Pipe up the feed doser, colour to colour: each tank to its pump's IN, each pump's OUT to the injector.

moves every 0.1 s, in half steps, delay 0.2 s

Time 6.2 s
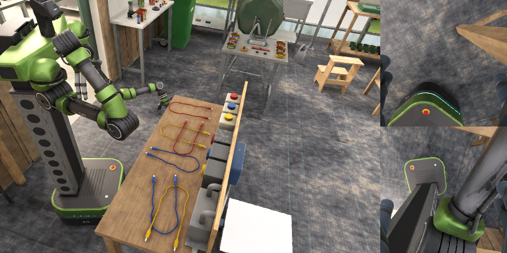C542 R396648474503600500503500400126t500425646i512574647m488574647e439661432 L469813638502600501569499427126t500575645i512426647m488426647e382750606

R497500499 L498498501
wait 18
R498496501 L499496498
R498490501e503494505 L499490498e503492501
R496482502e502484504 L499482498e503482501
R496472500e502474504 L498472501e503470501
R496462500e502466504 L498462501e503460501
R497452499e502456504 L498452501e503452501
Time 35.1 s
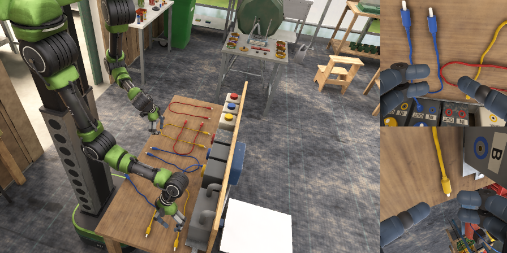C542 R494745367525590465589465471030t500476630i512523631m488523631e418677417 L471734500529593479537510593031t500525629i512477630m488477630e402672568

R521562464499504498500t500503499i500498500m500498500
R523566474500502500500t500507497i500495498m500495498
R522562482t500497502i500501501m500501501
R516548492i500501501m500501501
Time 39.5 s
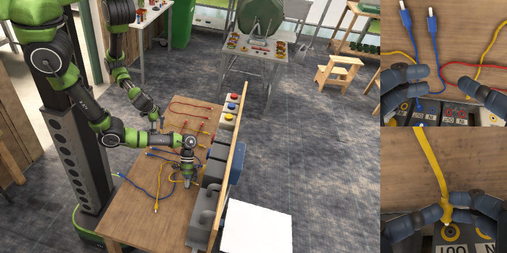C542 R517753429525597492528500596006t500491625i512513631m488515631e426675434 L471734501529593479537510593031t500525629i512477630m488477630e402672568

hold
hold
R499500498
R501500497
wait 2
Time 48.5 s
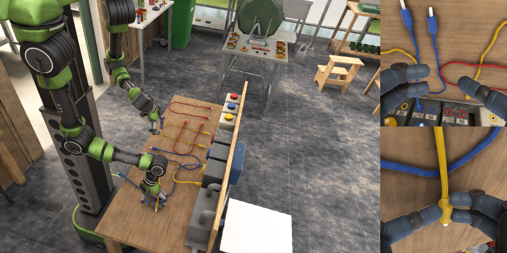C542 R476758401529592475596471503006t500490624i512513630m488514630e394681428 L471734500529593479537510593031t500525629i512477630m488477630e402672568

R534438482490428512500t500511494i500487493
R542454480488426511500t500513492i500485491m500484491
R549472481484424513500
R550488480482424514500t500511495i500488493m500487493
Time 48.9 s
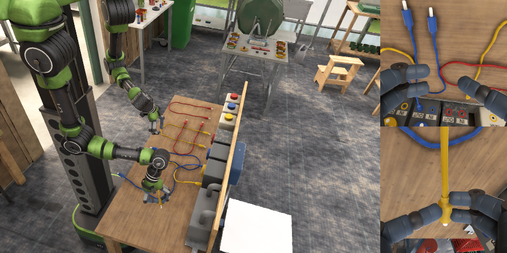C542 R482747398532593483588478541006t500490625i512513630m488514631e395681428 L471734500529593479537510593031t500525629i512477630m488477630e402672568

R553500481482424514500
R553512481484426513500t500511494
R556520482485426515500
R559526480489428517500t500513492i500485492m500485491
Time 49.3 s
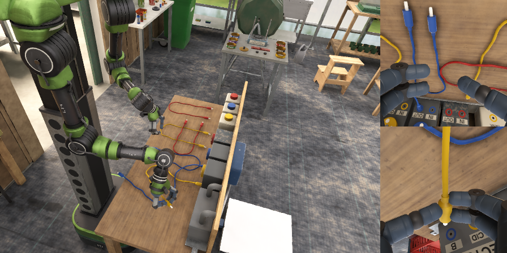C542 R491746395531594488563490577006t500490626i512513631m488514631e400681427 L471734500529593479537510593031t500525629i512477630m488477630e402672568

R562528480491432516500t500515490i500484490m500483490
R560526481495448512500t500517488i500482489m500481488
R552522483497468506500
R536514490499484503500
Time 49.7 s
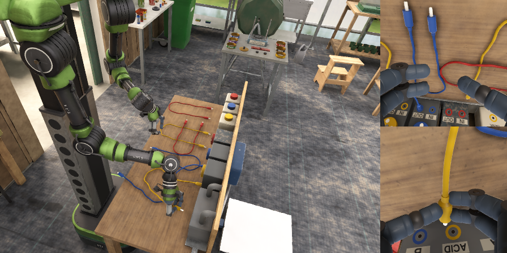C542 R501751392525597493529499596006t500491625i512513631m488514631e408680426 L471734500529593479537510593031t500525629i512477630m488477630e402672568

hold
R504500498t500514491i500484491m500483490
R499498498499500498500t500511494i500487493m500486492
Ri500487492
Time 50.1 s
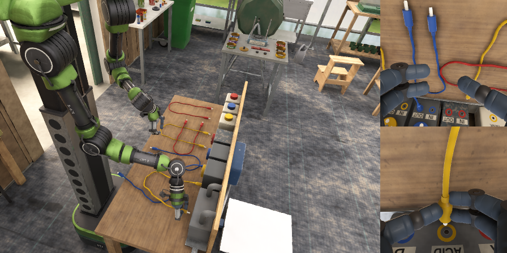C542 R506753391524597495522500598006t500490625i512513631m488514631e413679425 L471734500529593479537510593031t500525629i512477630m488477630e402672568

hold
R500498500500500500500
R503498501
R504496500501498502500
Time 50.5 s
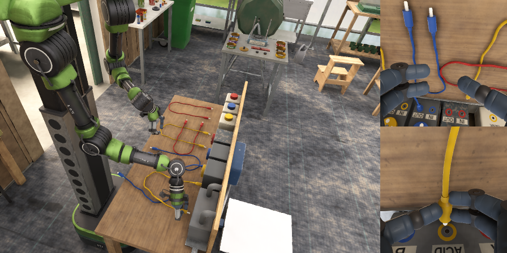C542 R506753391525597494522500597006t500490626i512513631m488514631e413679425 L471734500529593479537510593031t500525629i512477630m488477630e402672568

R506494499499496503500
R508494498
R508494498
R508496498500498500500
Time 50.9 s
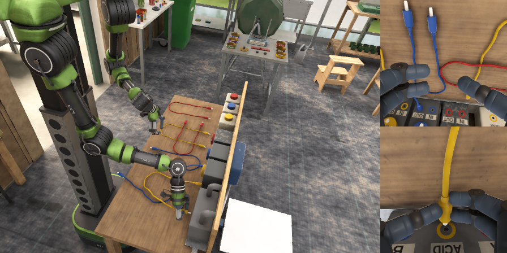C542 R507753390524597495521500598006t500490626i512513631m488514631e415679424 L471734500529593479536510593031t500525629i512477630m488477630e402672568

R508498498
R510498497
R510498497
R510498497
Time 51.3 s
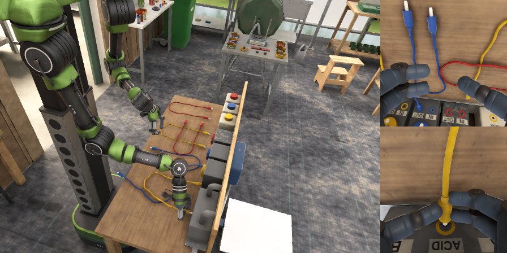C542 R509752390524597495520500598006t500490626i512513631m488514631e416678424 L471734500529593479537510593031t500525629i512477630m488477630e402672568

R510498497
R510498497
R512498496t500513492i500486491m500485491
R513496495t500515490i500484490m500483490
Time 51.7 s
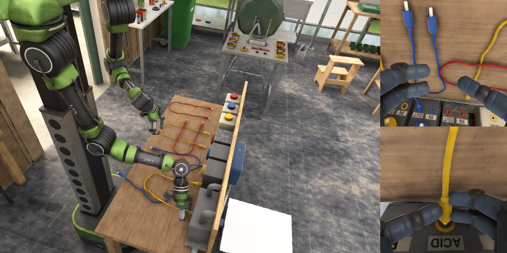C542 R510752390523597495520500598006t500490626i512513631m488514631e418678424 L471734500529593479537510593031t500525629i512477630m488477630e402672568

R517496493t500516489i500482489m500482489
R520496494t500517488i500482488m500481488
R518496495
R520494494
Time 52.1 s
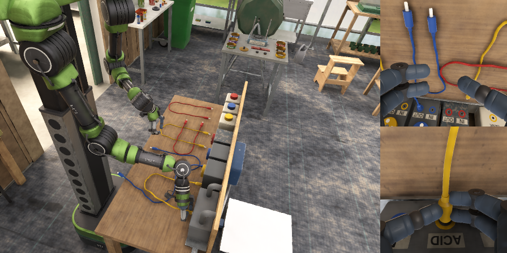C542 R512752389523597495520500598006t500491626i512513631m488514631e420677423 L471734501529593479537510593031t500525629i512477630m488477630e402672568

R523494492
R525494491
R529492491
R529492491
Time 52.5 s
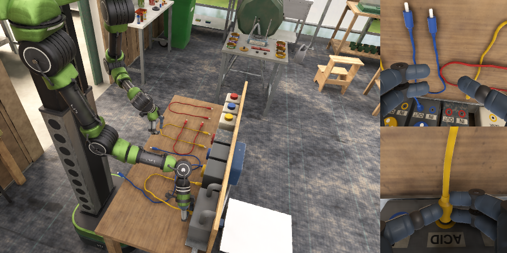C542 R512752389523597495520500598006t500491625i512513631m488514631e421677423 L470733501529593479537510593031t500525629i512477630m488477630e402672568

hold
hold
R508496498
R496498500
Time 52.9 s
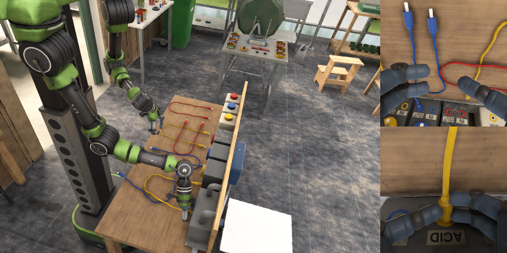C542 R513752389523597495520500598006t500491625i512513631m488514631e422677423 L470733501529593479537510593031t500525629i512477630m488477630e402672568

R494500501t500510493i500488492m500487491
Rt500497500i500500497m500499496
R496498502t500487504i500509500m500508499
Rt500485505i500510500m500510500
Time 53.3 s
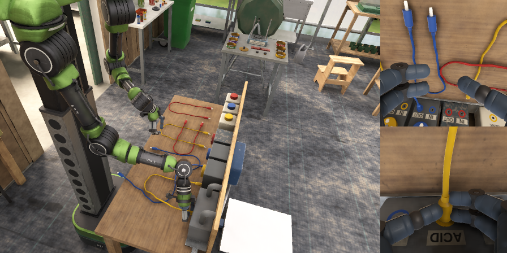C542 R513752389524597495520500598007t500490625i512513631m488514631e420677423 L471734500529593479536510593031t500525629i512477630m488477630e402672568

R498494501t500486504i500510501m500509501
R494492501t500495501i500504500m500504500
R480476506m500501500
R460458514503506501500
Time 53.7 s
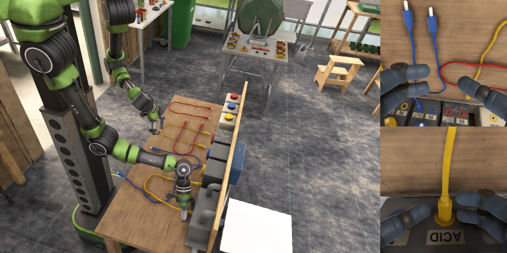C542 R513752389524597495520500598032t500475630i512524631m488523630e420677423 L471734500529593479537510593031t500525629i512477630m488477630e402672568

R440440523506528499500
R426430531512552498500t500501500
R420432536517572493500
R422442537519580490500
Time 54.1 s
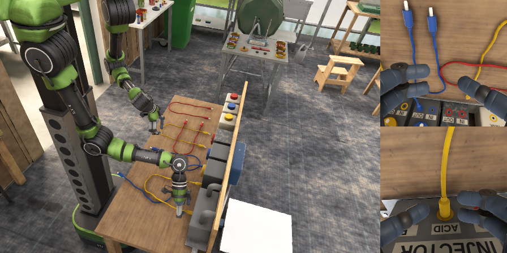C542 R504743392524597495533497595031t500475630i512523631m488523630e412679425 L471734500529593479537510593031t500525629i512477630m488477630e402672568

R426454540520584487500
R429464540520584482500
R430472542521580475500
R432478543522576470500
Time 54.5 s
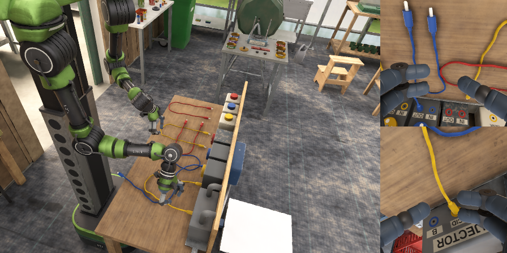C542 R492735399529596494571483569030t500476630i512523631m488523630e403681426 L471734500529593479537510593031t500525629i512477630m488477630e402672568

R434482542527574465500
R437486543530574466500
R440488541532574471500
R444490539536574478500
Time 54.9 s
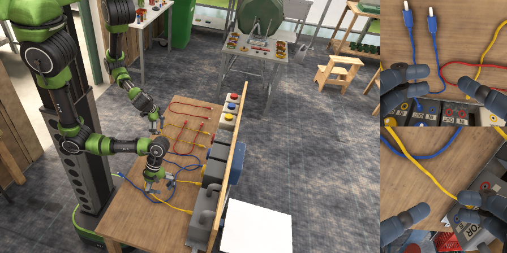C542 R480731406545589491588458523030t500476630i512523631m488523630e388681429 L471734500529593479537510593031t500525629i512477630m488477630e402672568

R447492537539576484500
R451494535542576489500
R452496537543576495500
R452496537544576502500
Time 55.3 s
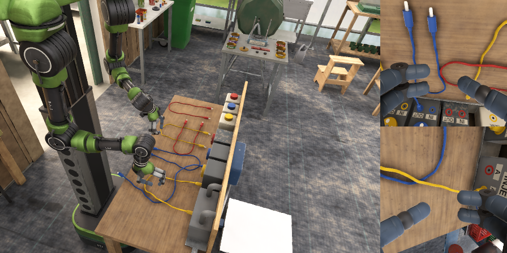C542 R473730412549587490584450480030t500476630i512523631m488523630e376679431 L471734500529593479537510593031t500525629i512477630m488477630e402672568

R450498538543574509500
R450498538543572513500
R446502540543572518500
R446502540544572522500
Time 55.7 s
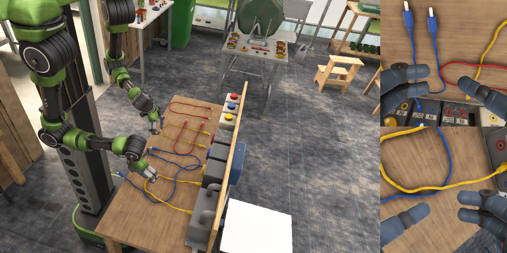C542 R465730418542590492567463435030t500476630i512523631m488523630e370678434 L471734500529593479537510593031t500525629i512477630m488477630e402672568

R445504541542572523500
R446506540538574525500
R446510540533574528500
R447512542530574531500
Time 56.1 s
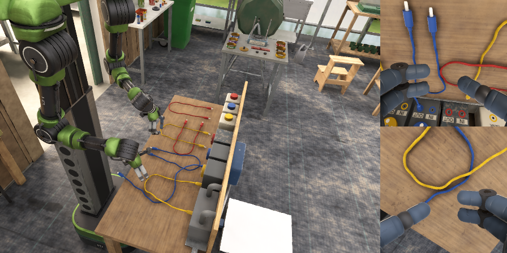C542 R455730425528596500536489407030t500476630i512523631m488523630e365676438 L471734500529593479537510593031t500525629i512477630m488477630e402672568

R447514542526574536500
R446516540523574540500
R446522540518572542500
R445528541513572545500
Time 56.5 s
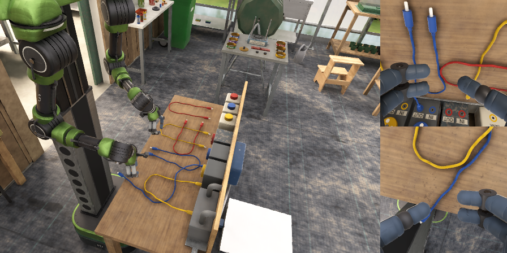C542 R446733432510599507493508401030t500476630i512523631m488523630e359674441 L471734500529593479537510593031t500525629i512477630m488477630e402672568

R441536543508570545500
R439540544503568544500
R442542540500556534500
R450540534499540523500
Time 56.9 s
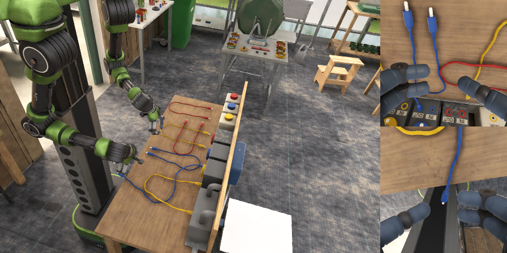C542 R436738440488598514452506413030t500476630i512523631m488523630e353671439 L471734500529593479537510593031t500525629i512477630m488477630e402672568

R467528520499524512500
R483514511
hold
hold
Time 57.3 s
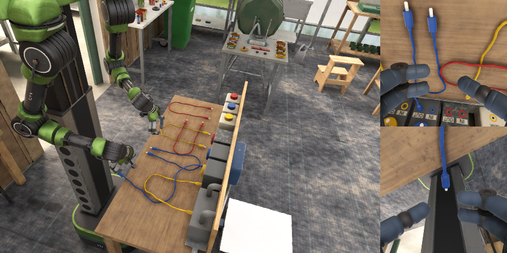C542 R429743444480597516436500423030t500476630i512523631m488523630e347668436 L471733500529593479537510593031t500525629i512477630m488477630e402672568

hold
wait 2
R494520501494498494500
R488544504489498488500
R480568506485498481500
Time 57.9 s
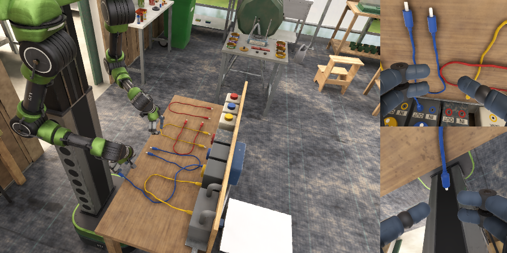C542 R429744444481597516436500423030t500476630i512523631m488523630e347668436 L471734500529593479537510593031t500525629i512477630m488477630e402672568

R479580507484498479500
R480582504486500482500
R488574502492500489500
R494558501
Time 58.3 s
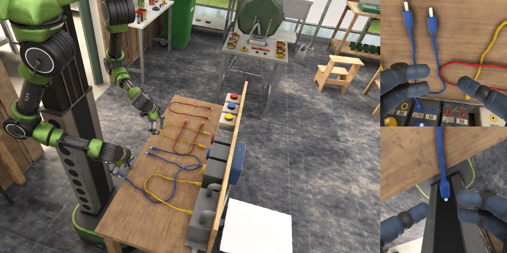C542 R427755445490599508437500423030t500476630i512523631m488523630e342666429 L471734500529593479537510593031t500525629i512477630m488477630e402672568

R500540500
R500522500
Rt500504500i500496500m500496500
Rt500505500i500495500m500495500
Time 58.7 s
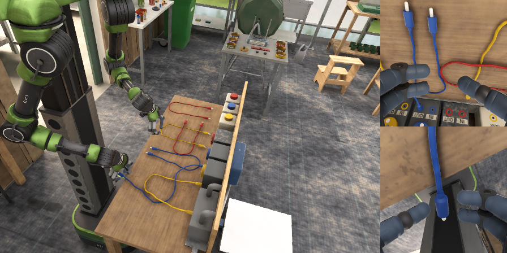C542 R426764445493600506437500423030t500476630i512523631m488523630e343667427 L471734500529593479537510593031t500525629i512477630m488477630e402672568

Rt500505500i500495500m500495500
Rt500505500i500495500m500495500
R500500500t500505500i500495500m500495500
Rt500505500i500495500m500495500
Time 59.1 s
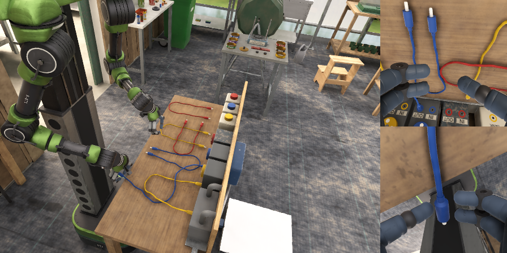C542 R426765445493600506437500423019t500482630i512518631m488518630e343667427 L471734500529593479537510593031t500525629i512477630m488477630e402672568

Rt500505500i500495500m500495500
Rt500501500i500495500m500498500
Rt500501499i500499500
Rt500510493i500494496m500493496
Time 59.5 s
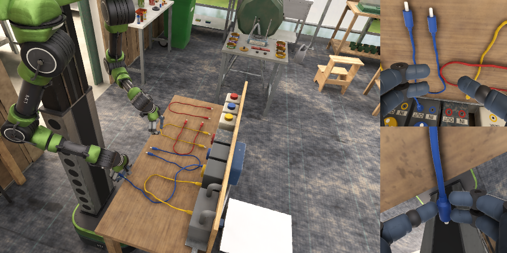C542 R426765445493600506437500423011t500486630i512513631m488514631e344667427 L471734500529593479537510593031t500525629i512477630m488477630e402672568

Rt500517488i500489493m500488493
Ri500488493m500488493
Rm500487493
R500502500t500514491i500487492m500486492
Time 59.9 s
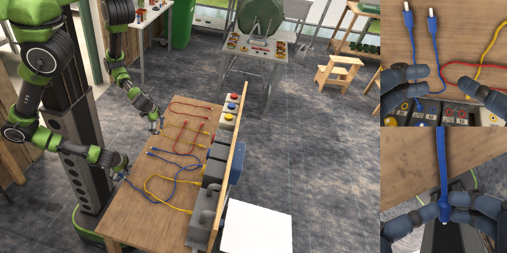C542 R426765445493600506437500423007t500489627i512513630m488514631e344667427 L471734500529593479537510593031t500525629i512477630m488477630e402672568

hold
Ri500486492
Rt500514491m500485491
Ri500486491
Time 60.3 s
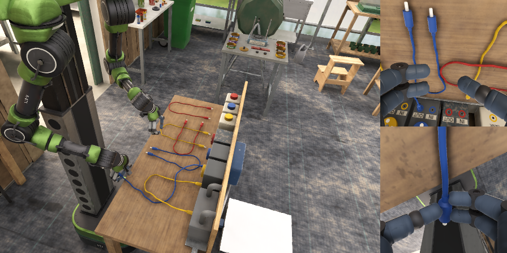C542 R426765445493600506437500423006t500490626i512513631m488514631e344667427 L471734500529593479537510593031t500525629i512477630m488477630e402672568

Rt500515490i500485491
hold
Rt500515489m500484490
Rt500516489i500484490
Rm500483490
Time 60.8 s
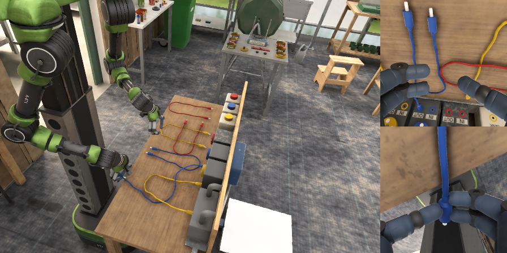C542 R426765445493600506437500423006t500490626i512513631m488514631e344667427 L471734500529593479537510593031t500525629i512477630m488477630e402672568

Rt500516489
Rt500517488i500483489m500482489
R504486498500498500500
R510462493499496498500t500517487m500482488
R522434486501482493500
R535414477501460486500
